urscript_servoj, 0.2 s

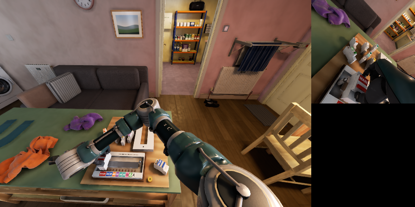R joints 78 16 -102 102 48 -104 128, 497 4 920, -3 -4 -100, 76 -65 1, 23, tips 15 20 124, 15 71 125, 6 45 63, -10 42 56, -22 41 51. Torso joints 759. Base. Camera 121 -56 1492, 61 -49 -62, -63 -78 0
servoj([1.3623, 0.2821, -1.7723, 1.7814, 0.8413, -1.8216, 2.2312])
rq_move(193)
set_thumb([0.015, 0.020, 0.124])
set_index([0.015, 0.071, 0.125])
set_middle([0.006, 0.045, 0.063])
set_ring([-0.010, 0.042, 0.056])
set_little([-0.022, 0.041, 0.051])
set_torso([0.759])
set_base([0.000, 0.000, 0.0000])

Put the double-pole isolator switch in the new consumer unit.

servoj([1.3435, 0.2796, -1.7833, 1.7675, 0.8221, -1.8071, 2.2344])
rq_move(234)
set_thumb([0.018, 0.044, 0.118])
set_index([0.018, 0.048, 0.119])
set_middle([0.006, 0.044, 0.063])
set_ring([-0.010, 0.043, 0.056])
set_little([-0.021, 0.041, 0.052])
